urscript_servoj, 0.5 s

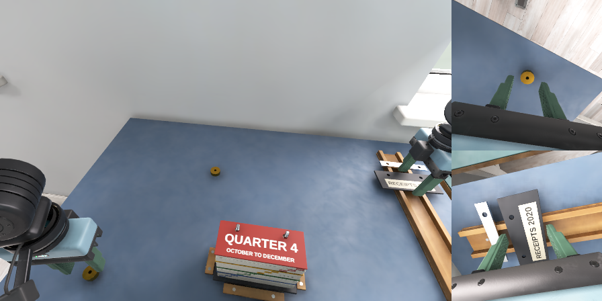R joints 123 60 -102 75 94 -79 -68, 571 -472 790, 0 1 -100, -99 12 0, 67. L joints 113 65 -88 137 82 -88 77, 363 256 806, 0 0 -100, -8 100 0, 45. Torso joints 323. Base. Head 0 44. Camera 223 0 1228, 72 0 -69, 0 -100 0
servoj([2.1555, 1.0418, -1.7779, 1.3149, 1.6359, -1.3798, -1.1893]) # right
rq_move(100) # right
servoj([1.9639, 1.1294, -1.5350, 2.3983, 1.4338, -1.5429, 1.3446]) # left
rq_move(151) # left
set_torso([0.323])
set_base([0.000, 0.000, 0.0000])
set_head([-0.0017, 0.7680])

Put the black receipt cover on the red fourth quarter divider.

servoj([2.1489, 1.0406, -1.7775, 1.3134, 1.6344, -1.3726, -1.1891]) # right
set_base([0.000, 0.000, -0.0003])
